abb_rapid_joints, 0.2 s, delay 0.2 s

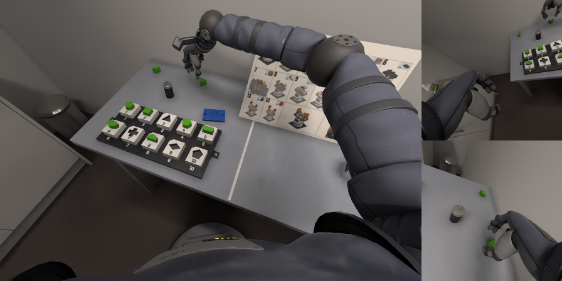R joints 90 17 -94 62 77 -52 26, 711 -35 94, 0 1 -100, 91 42 0, 39, tips 15 20 124, 24 74 125, 7 74 125, -10 40 66, -22 39 60. L joints 76 110 -40 119 104 -83 16, 339 460 308, 0 0 -100, -100 0 0, 37, tips 15 -21 124, 24 -73 126, 6 -73 126, -10 -41 66, -21 -39 60. Torso joints 625. Base. Camera 119 -11 503, 54 -8 -84, -15 -99 0
T_ROB_R: MoveAbsJ [90.5,16.6,-94.2,62.2,77.3,-52.3,26.0], vmax, fine, tool0;
T_ROB_R: g_MoveTo 39.3;
T_ROB_R: Set_thumb [15.1,19.6,124.4];
T_ROB_R: Set_index [23.9,73.7,125.2];
T_ROB_R: Set_middle [6.6,74.1,125.3];
T_ROB_R: Set_ring [-9.9,39.9,65.7];
T_ROB_R: Set_little [-21.7,39.2,59.5];
T_ROB_L: MoveAbsJ [76.1,110.2,-39.7,119.2,104.3,-83.3,15.5], vmax, fine, tool0;
T_ROB_L: g_MoveTo 37.2;
T_ROB_L: Set_thumb [14.5,-20.9,124.1];
T_ROB_L: Set_index [23.8,-73.2,125.9];
T_ROB_L: Set_middle [5.6,-72.9,125.6];
T_ROB_L: Set_ring [-10.0,-40.7,66.2];
T_ROB_L: Set_little [-21.2,-39.0,59.6];
Set_torso [624.8];
Set_base [0.0,0.0,0.0];

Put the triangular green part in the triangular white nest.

T_ROB_R: MoveAbsJ [86.6,14.0,-94.6,50.8,74.9,-49.5,27.1], vmax, fine, tool0;
T_ROB_R: g_MoveTo 39.2;
T_ROB_R: Set_thumb [15.3,19.4,124.4];
T_ROB_R: Set_index [23.9,74.2,125.1];
T_ROB_R: Set_middle [6.6,74.2,125.2];
T_ROB_R: Set_ring [-9.9,39.9,65.8];
T_ROB_R: Set_little [-21.6,39.3,59.1];
T_ROB_L: MoveAbsJ [76.2,110.3,-39.8,119.3,104.3,-83.2,15.5], vmax, fine, tool0;
T_ROB_L: g_MoveTo 37.3;
T_ROB_L: Set_thumb [14.7,-20.1,124.1];
T_ROB_L: Set_little [-21.0,-38.9,59.7];
Set_base [0.3,0.0,0.0];
